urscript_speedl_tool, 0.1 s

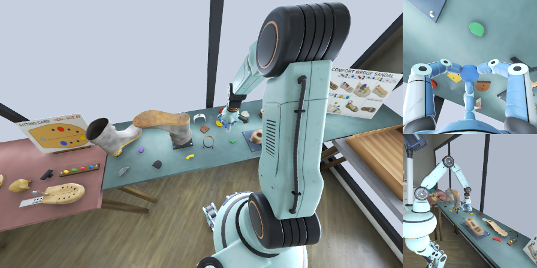R 152 635 470, 0 100 0, -92 0 -38, 32, tips 0 -25 132, 21 11 132, -21 11 132. Base. Camera 717, 0 84 55, 100 0 0

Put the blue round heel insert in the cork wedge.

speedl(in_tool([0.170, -0.219, -0.009, 0.01, -0.03, 0.25]), a=5)
rq_move(202)
set_thumb([0.000, 0.000, 0.000])
set_index([0.000, 0.000, 0.000])
set_middle([0.000, 0.000, 0.000])
set_base([0.000, 0.000, 0.00])
